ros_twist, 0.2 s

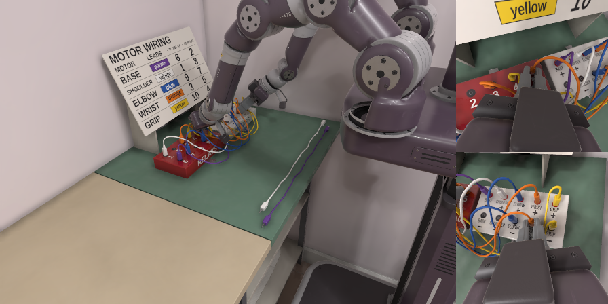R 559 -168 61, 69 24 -68, 34 -94 2, 11. L 615 36 61, 65 -36 -68, -48 -88 1, 11. Base. Camera 17 814 565, 45 -72 -53, -86 -51 -4

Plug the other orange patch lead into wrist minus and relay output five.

right_twist: {linear: {x: 0.003, y: -0.001, z: 0.004}, angular: {x: 0.00, y: 0.01, z: 0.00}}
right_gripper: {position: 0.000}
left_twist: {linear: {x: 0.005, y: 0.001, z: 0.009}, angular: {x: 0.00, y: 0.00, z: 0.00}}
left_gripper: {position: 0.000}
cmd_vel: {linear: {x: 0.000, y: 0.000}, angular: {z: 0.00}}
